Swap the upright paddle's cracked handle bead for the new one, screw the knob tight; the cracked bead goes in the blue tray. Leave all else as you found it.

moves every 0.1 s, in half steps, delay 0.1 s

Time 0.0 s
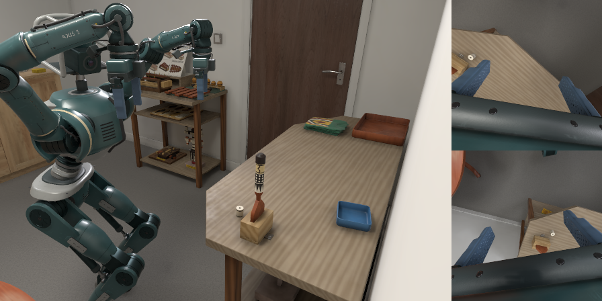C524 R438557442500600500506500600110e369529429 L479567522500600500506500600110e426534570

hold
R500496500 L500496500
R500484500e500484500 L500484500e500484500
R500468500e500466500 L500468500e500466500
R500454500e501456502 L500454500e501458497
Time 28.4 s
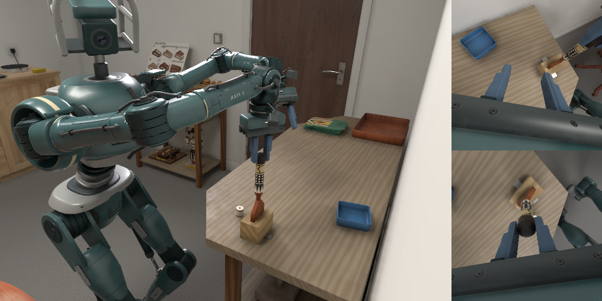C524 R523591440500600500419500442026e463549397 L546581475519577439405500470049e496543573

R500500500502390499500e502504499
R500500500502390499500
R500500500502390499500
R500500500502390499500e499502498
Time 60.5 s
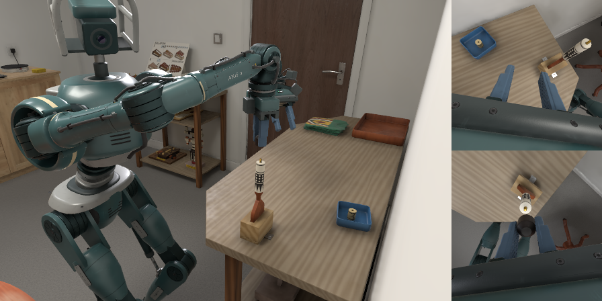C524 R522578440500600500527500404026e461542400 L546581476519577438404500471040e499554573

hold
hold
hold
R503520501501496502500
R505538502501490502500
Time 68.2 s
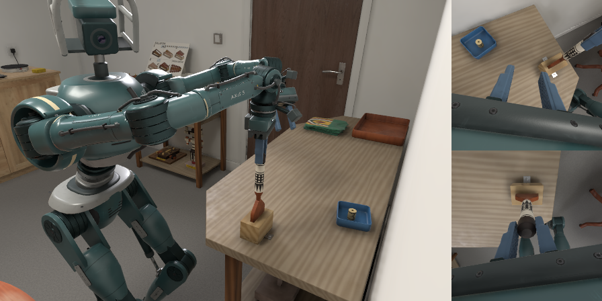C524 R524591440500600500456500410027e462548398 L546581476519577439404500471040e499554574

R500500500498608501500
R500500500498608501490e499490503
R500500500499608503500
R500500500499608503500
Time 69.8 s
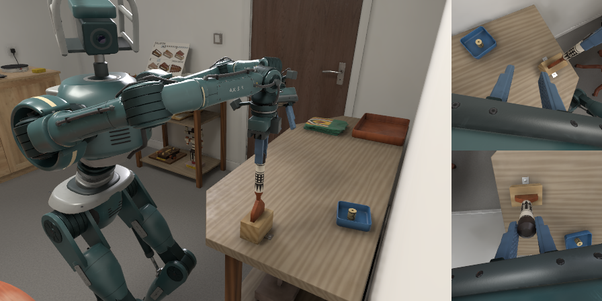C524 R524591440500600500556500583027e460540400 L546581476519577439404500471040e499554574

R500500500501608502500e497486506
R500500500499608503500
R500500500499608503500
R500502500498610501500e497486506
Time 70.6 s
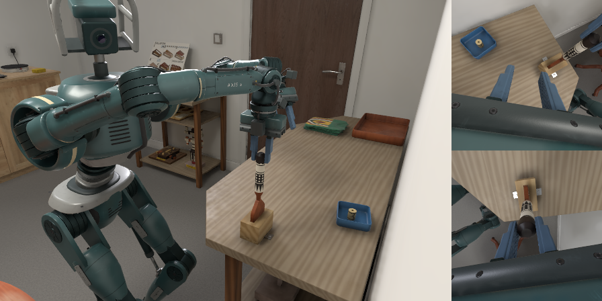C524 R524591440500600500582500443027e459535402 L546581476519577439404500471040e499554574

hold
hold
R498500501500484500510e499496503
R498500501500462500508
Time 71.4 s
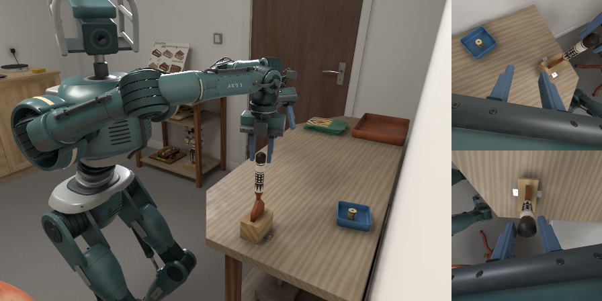C524 R524592440500600500600500493035e460537401 L546581476519577439404500471040e499554574

R500500500500396500500
R501500497500394500500e503510496
R500500500502394499500
R500500500501396497500
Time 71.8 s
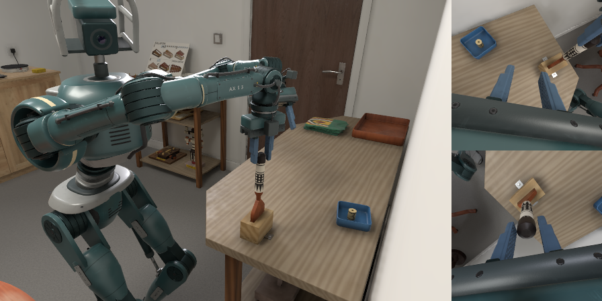C524 R524591440499600500575500567035e461540400 L546581476519577438404500471040e499554573

R500500500501396497500e503508496
R500500500500394500500
R500500500500394500500
R500500500500396500500e502508499
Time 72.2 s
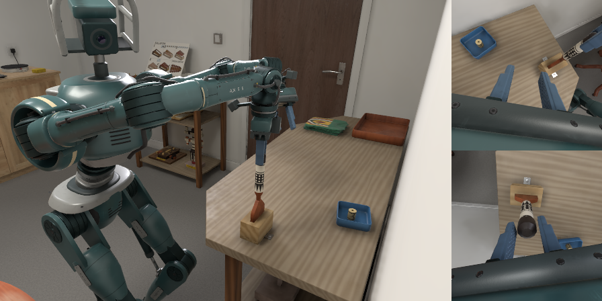C524 R524591440499600500504500600035e461543399 L546581476519577439404500471040e499554574

R500500500501396497500
R498500501501394497500
R500500500500396500500e500506500
R500500500500396500500
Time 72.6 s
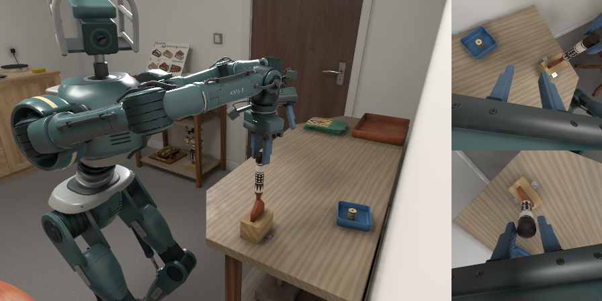C524 R523591440500600500431500573035e462544398 L546581476519577439404500471040e499554574

R500500500500394500500
R500500500502394499500
R500500500501396497500e501504497
R500500500501396497500
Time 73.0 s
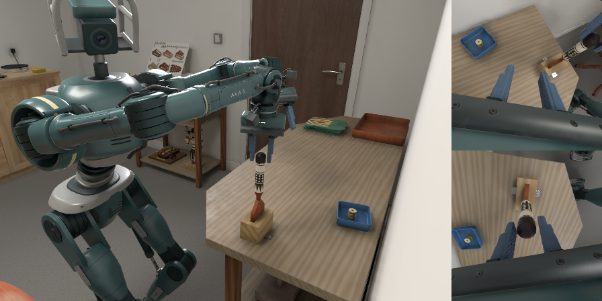C524 R523591440499600500400499501035e462546398 L546581476519577439404500471040e499554574

R500500500500394500500
R500500500500394500500e501502502
R500500500502396499500
R500500500501400497500
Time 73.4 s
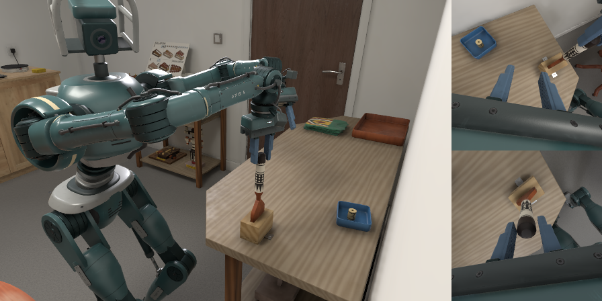C524 R524591440499600500429500429035e462547398 L546581476519577438404500470040e499554573

R500502500499422498500
R500500500500454500485
R500500500500492500500
R500500500500528500500e498492501
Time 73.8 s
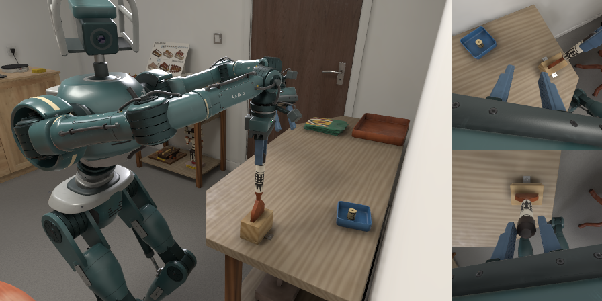C524 R523591440500600500470500405028e463549398 L546581476519577439404500471040e499554574

R500500500500566500500
R500500500500596500500
R500500500499608503500e499492503
R500500500499608503490
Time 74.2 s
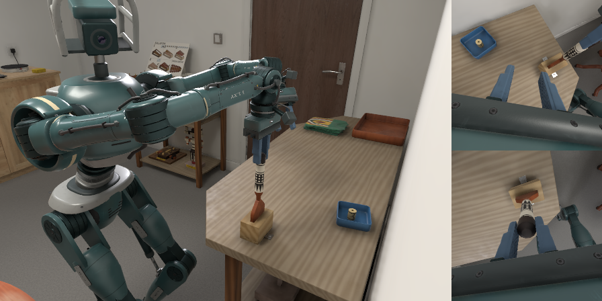C524 R523591440500600500424500435027e462547398 L546581476519577439404500470040e499554574

R500500500498608501500
R500500500498610501500e496490502
R499500498499608503500
R500500500499608503500
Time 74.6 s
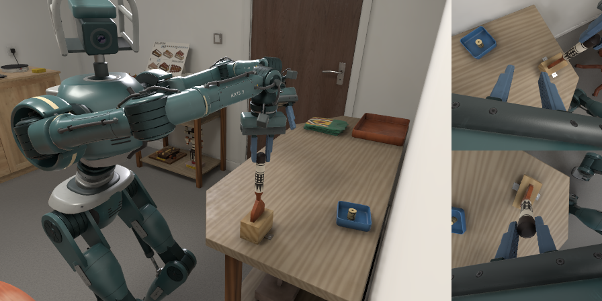C524 R524592440500600500401500511027e462546398 L546581476519577439404500471040e499554574

R500500500499608503500e497490504
R498500501499608503500
R498500501501608502500
R498500501501608502500e499490503
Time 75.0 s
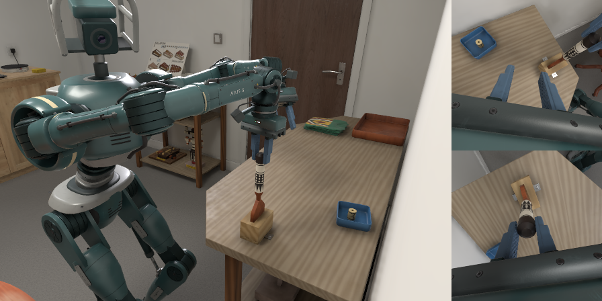C524 R524592440500600500441500581027e461544398 L546581476519577438404500471040e499554574

R500500500501610502500
R500500500501610502500
R500500500501608502500e497488504
R498500501501608502500
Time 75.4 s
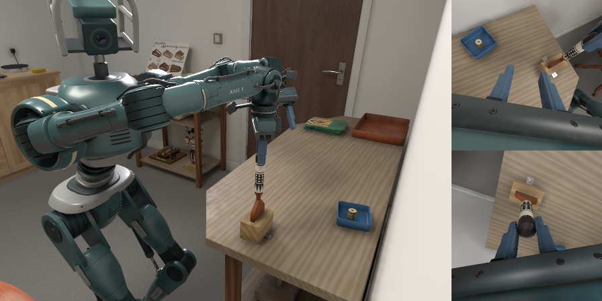C524 R524592440500600500520500598027e461541399 L546581476519577439404500471040e499554574

R498500501499608503500
R500500500499608503500e497488506
R500500500498610501500
R500500500498610501500
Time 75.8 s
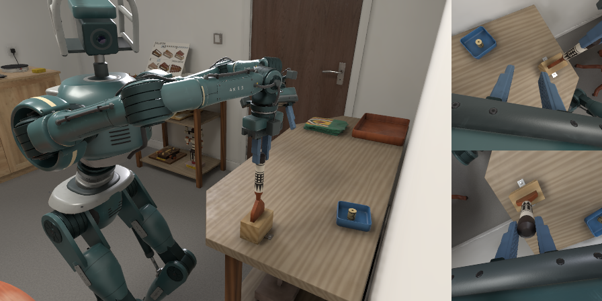C524 R524592440499600500585500552026e460539400 L546581476519577439404500471040e499554574

R500500500498608501500e497486506
R500500500499608503500
R500500500499608503500e496486509
R498500501499602503500
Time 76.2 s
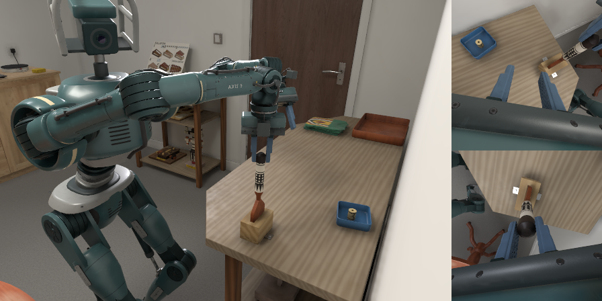C524 R524592440500600500596500473026e459536401 L546581476519577439404500471040e499554574

R498500501499564503500
hold
hold
hold
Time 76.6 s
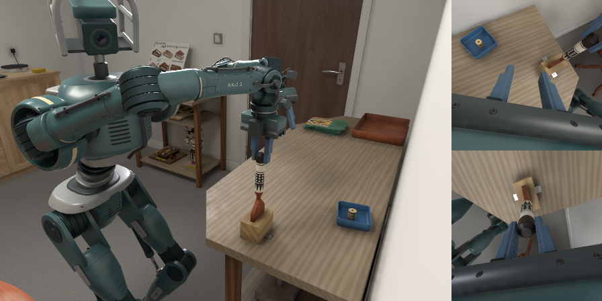C524 R524592440500600500579500438026e459535402 L546581476519577439404500471040e499554574

R498500501500484500510
R498500501500464500508
R499500498503434501500e503506496
R501500497503408501500
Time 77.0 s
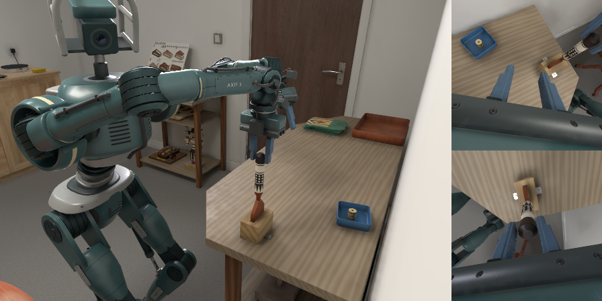C524 R523592441500600500589500455034e459536401 L546581476519577439404500471040e499554574

R501500497500396500500
R500500500499396498500e504512495
R500500500501396497500
R500500500502394499500e502510495
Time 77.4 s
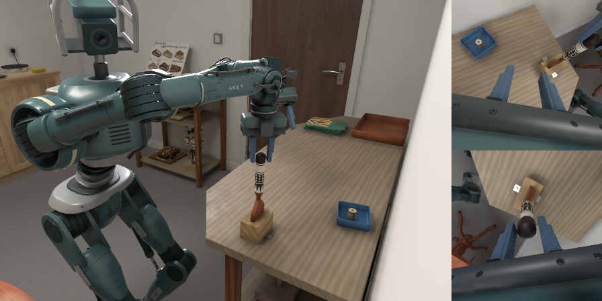C524 R524592440500600500595500531034e460539400 L546581476519577438404500471040e499554574

R500502500500394500500
R500500500500394500500
R500500500502394499500e503510496
R500500500501396497500
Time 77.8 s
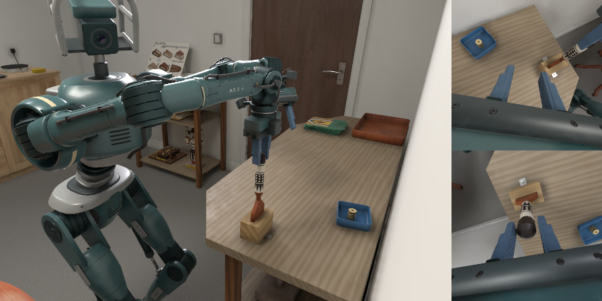C524 R524592440499600500543500590034e461542399 L546581476519577439404500471040e499554574

R500500500499396498500
R500500500500394500500e503508501
R500500500502394499500
R500500500502394499500
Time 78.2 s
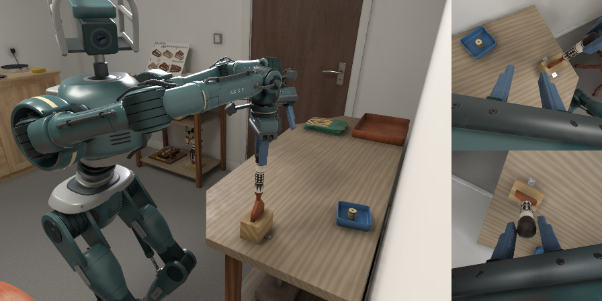C524 R524592440500600500466500594034e461544398 L546581476519577439404500471040e499554574

R500500500499396498500e502508499
R500500500499396498500
R500500500500394500500
R500502500502394499500e502506499
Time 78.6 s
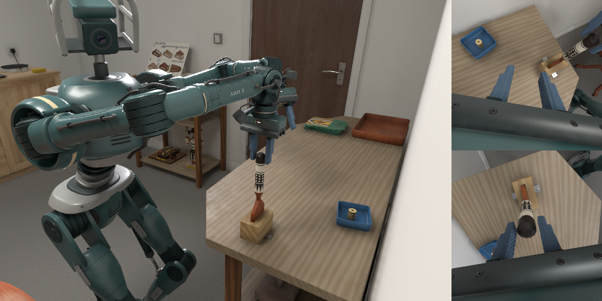C524 R523592440500600500409500541034e462546398 L546581476519577439404500471040e499554574

R500500500502396499500
R500498500499396498500
R500500500499394498500e503504501
R500502500502394499500
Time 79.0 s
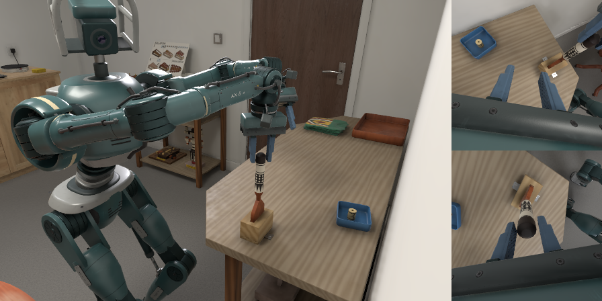C524 R524592440500600500407500463034e462547398 L546581476519577439404500471040e499554574

R500500500502396499500
R500500500502400499500e499504498
R500500500500422500500
R500500500499454498486
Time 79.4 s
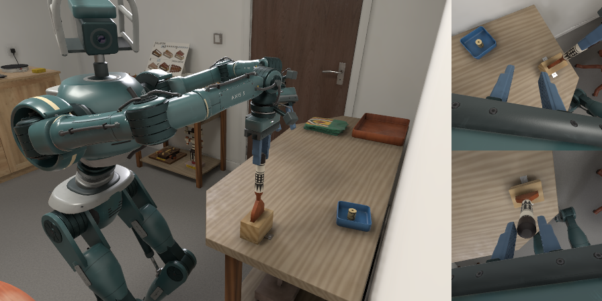C524 R523592440499600500459500409034e463548398 L546581476519577439404500471040e499554574

R500500500500492500500
R500500500500528500500
R500500500500566500500
R500500500500596500500e496490497
